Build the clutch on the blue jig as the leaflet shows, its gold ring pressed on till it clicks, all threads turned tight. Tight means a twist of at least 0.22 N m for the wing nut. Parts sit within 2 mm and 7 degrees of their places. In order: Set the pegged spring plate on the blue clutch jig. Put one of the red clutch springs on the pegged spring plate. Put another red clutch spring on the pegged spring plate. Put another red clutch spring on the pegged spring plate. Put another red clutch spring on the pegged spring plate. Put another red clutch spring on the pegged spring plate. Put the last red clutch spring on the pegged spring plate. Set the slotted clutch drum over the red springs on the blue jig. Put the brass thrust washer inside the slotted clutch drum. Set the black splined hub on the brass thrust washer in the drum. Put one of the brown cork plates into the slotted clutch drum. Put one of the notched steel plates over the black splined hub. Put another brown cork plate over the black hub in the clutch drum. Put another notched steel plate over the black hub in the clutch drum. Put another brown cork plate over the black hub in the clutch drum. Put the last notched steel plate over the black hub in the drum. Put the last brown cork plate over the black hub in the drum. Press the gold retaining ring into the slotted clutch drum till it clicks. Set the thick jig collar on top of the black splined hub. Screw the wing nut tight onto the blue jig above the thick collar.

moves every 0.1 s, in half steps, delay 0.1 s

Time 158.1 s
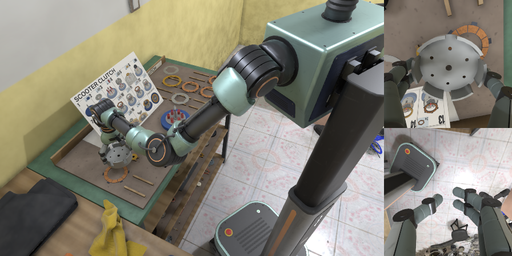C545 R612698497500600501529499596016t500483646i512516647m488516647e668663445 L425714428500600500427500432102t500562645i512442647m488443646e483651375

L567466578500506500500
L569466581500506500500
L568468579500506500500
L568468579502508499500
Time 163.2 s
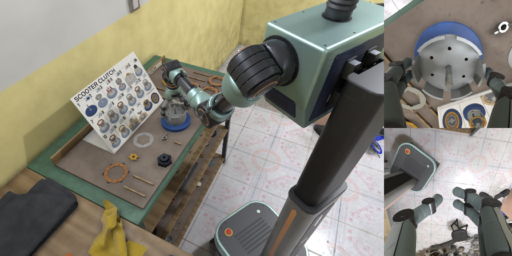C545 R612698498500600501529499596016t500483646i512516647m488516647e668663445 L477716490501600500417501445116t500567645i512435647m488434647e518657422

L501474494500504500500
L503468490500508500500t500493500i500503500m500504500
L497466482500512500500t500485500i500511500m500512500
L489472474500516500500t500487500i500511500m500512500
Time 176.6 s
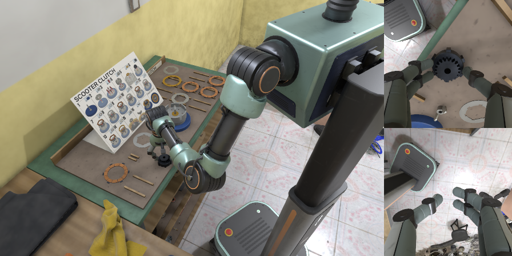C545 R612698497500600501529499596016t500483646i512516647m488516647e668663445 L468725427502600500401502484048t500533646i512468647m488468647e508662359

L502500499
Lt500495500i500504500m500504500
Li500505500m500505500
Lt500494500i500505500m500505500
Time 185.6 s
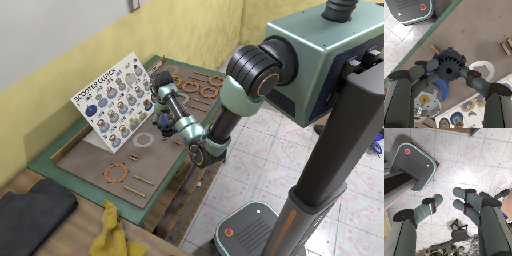C545 R612698498500600501529499596016t500483646i512516647m488516647e668663445 L472702456502600500406502466033t500528645i512478646m488478646e513666395

L514474583501482502500
L514478583501484502500
L511484575500486500500
L511486571500486500500
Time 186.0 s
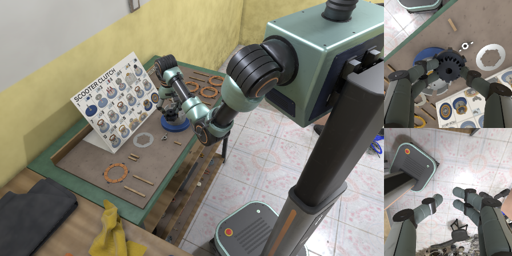C545 R612698498500600501529499596016t500483646i512516647m488516647e668663445 L475698475502600500411502454033t500528645i512478646m488478646e517661413

L509490557501486502500
L508492550501488502500
L507496534500492500500
L504496524503496500500
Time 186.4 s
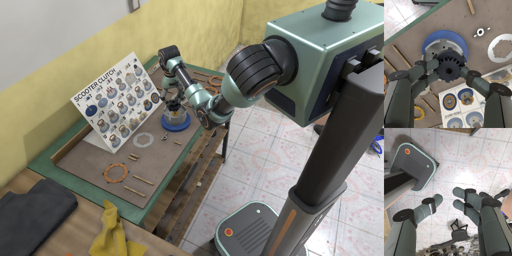C545 R612698498500600501529499596016t500483646i512516647m488516647e668663445 L477697488501600500416501446033t500528645i512478646m488478646e518656423

hold
L501494502
L500496497500500500500
hold
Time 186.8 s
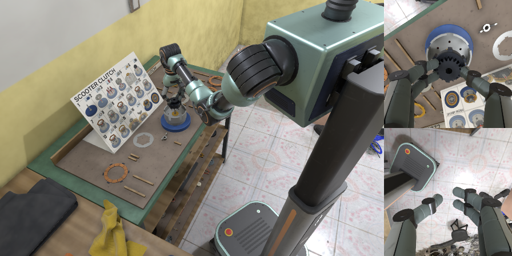C545 R612698498500600501529499596016t500483646i512516647m488516647e668663445 L477697490501600501416501445033t500528645i512478646m488478646e518656424

hold
L502496499499498498500
L502500499
L502506499
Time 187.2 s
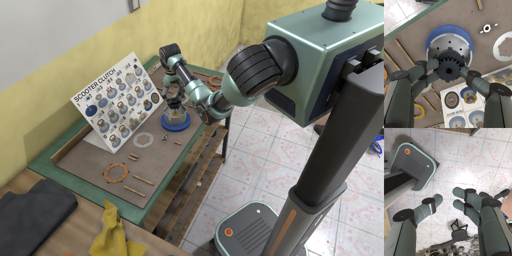C545 R612698498500600501529499596016t500483646i512516647m488516647e668663445 L477698490502600500417502444033t500528645i512478646m488478646e517656424

L500514497
L502528496
L502540496
L502540499
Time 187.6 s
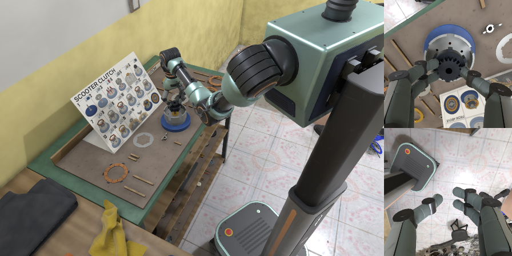C545 R612698498500600501529499596016t500483646i512516647m488516647e668663445 L477705490502600500417502444033t500528645i512478646m488478646e518656423

L500532500
L502518499
L502510499t500484496i500513496m500512497
Lt500495499i500505499m500504499
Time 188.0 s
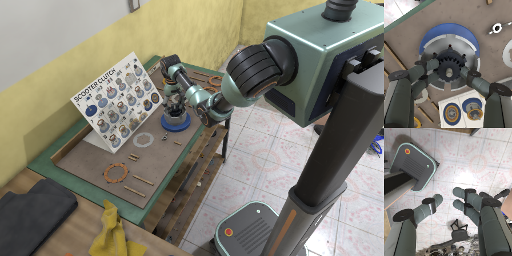C545 R612698498500600501529499596016t500483646i512516647m488516647e668663445 L477711490502600500417502444033t500528645i512478646m488478646e518657422

Lt500501500i500499500m500499500
Lt500502500i500498500m500498500
Lt500502500i500496500m500497500
L500498497t500503500i500496500m500496500
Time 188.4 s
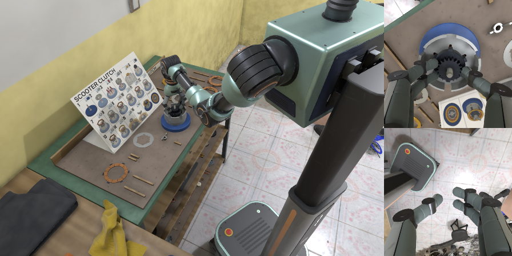C545 R612698498500600501529499596016t500483646i512516647m488516647e668663445 L477711490502600500417502444038t500531646i512475647m488476646e518657422

Lt500504500i500493500m500493500
Lm500494500
Lt500499500m500495500
Lt500498500
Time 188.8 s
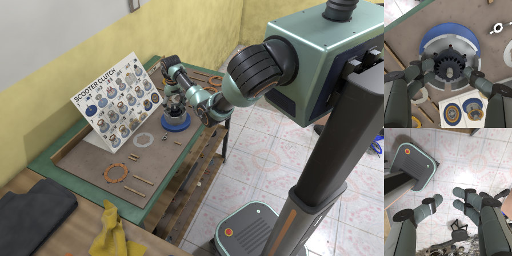C545 R612698498500600501529499596016t500483646i512516647m488516647e668663445 L477711490502600500417502444048t500534646i512469647m488469646e518657422

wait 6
L499498496
hold
hold
hold
L502492499
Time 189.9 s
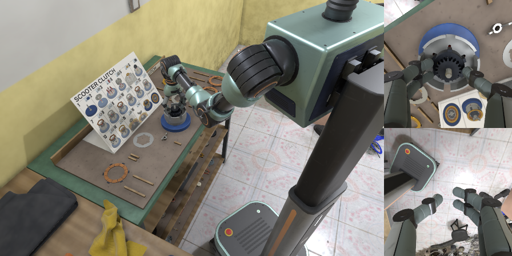C545 R612698498500600501529499596016t500483646i512516647m488516647e668663445 L477711490502600500417502444047t500533646i512469647m488469646e518657422

L499484498
L490474492
L479466483t500504500i500496500m500496500
L466464473t500512500i500487500m500487500
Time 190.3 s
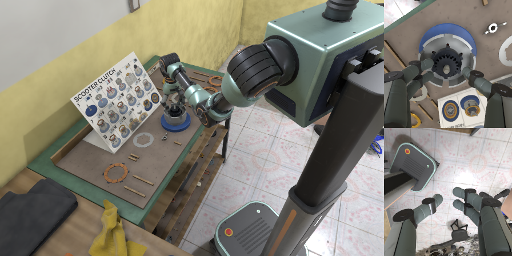C545 R613698498500600501529499596016t500483646i512516647m488516647e668663445 L475706489502600500417501444048t500533646i512468647m488468646e516657422

L455470461t500517500i500483500m500483500
L447482445500498500500t500514500i500486500m500486500
L440492432
L436502423
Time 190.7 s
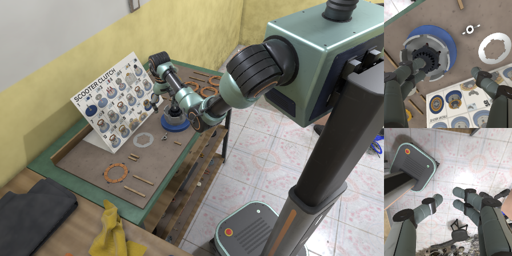C545 R612698498500600501529499596016t500483646i512516647m488516647e668663445 L463702478502600500417501444081t500549646i512452647m488452647e507658413

L437510417
L437516414500498500500
L439520413
L442526414
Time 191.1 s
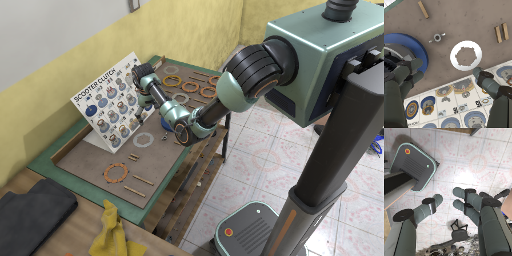C545 R612698497500600501529499596016t500483646i512516647m488516647e668663445 L449705460502600500418502443082t500550646i512451647m488451647e496658397

L443528415
L443530415
L445534414501498502500
L447534415
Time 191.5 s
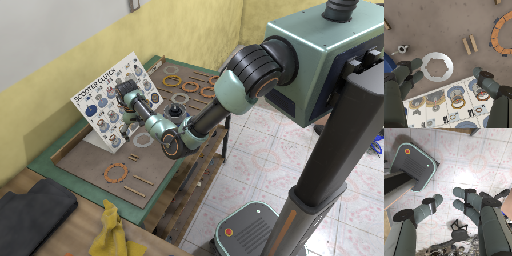C545 R612698497500600501529499596016t500483646i512516647m488516647e668663445 L437712442502600501418502443083t500550646i512451647m488451647e489655382

L448536412
L451534420
L451536420
L457532428498500501500
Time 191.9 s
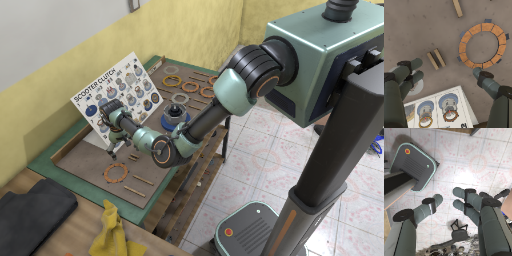C545 R612698497500600501529499596016t500483646i512516647m488516647e668663445 L425721424502600501418502442083t500550646i512451647m488451647e483651372

L464528438
L473520455
L483512468
L493504483
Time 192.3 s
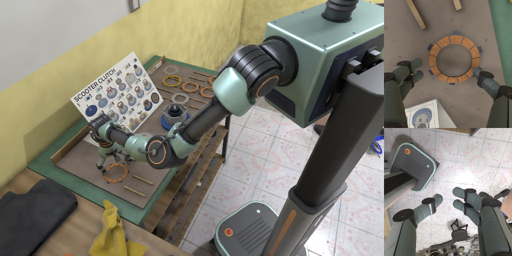C545 R612698497500600501529499596016t500483646i512516647m488516647e668663445 L418726413501600500418501442083t500550646i512451647m488451647e481648370

hold
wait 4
L503498500
hold
hold
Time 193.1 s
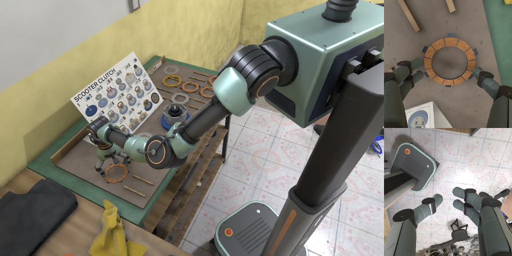C545 R612698497500600501529499596016t500483646i512516647m488516647e668663445 L418726413501600500418501442083t500550646i512451647m488451647e481648370

hold
L504502499
L504506499501498502500
L503508498
L502508499
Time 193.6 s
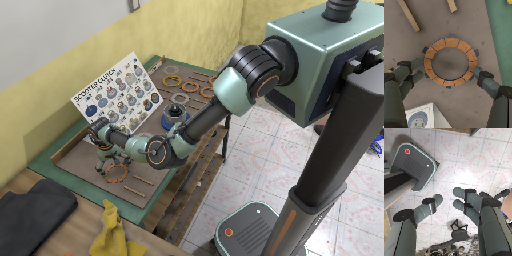C545 R612698497500600501529499596016t500483646i512516647m488516647e668663445 L418727413501600500419501442083t500550646i512451647m488451647e481648370

L503508500
L503508500
L502508499
hold
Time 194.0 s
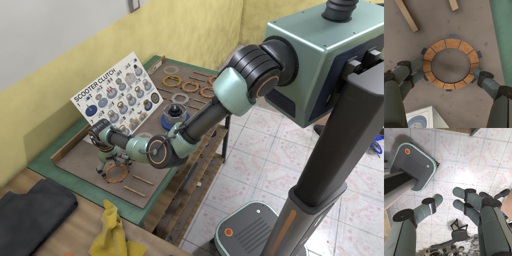C545 R612698497500600501529499596016t500483646i512516647m488516647e668663445 L418730413501600501419501442083t500550646i512451647m488451647e482649371

L502500499
Lt500494500i500504500m500504500
Lm500505500
Li500505500m500505500
Lt500501500i500505500m500505500
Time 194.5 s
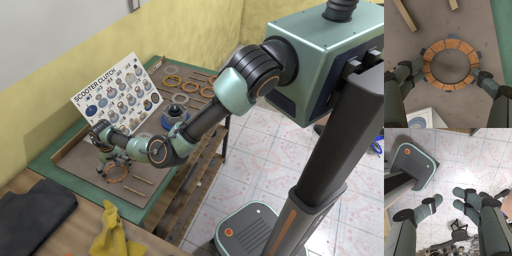C545 R612698497500600501529499596016t500483646i512516647m488516647e668663445 L418730413500600500419500442078t500548646i512453647m488453647e482649371

Lm500505500
Li500505500m500505500
Li500505500m500501500
Li500505500
Lt500499500i500501500
Lt500494500i500504500m500504500
Lt500489500i500507500m500507500
Lt500486499i500510499m500510499
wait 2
L500494497
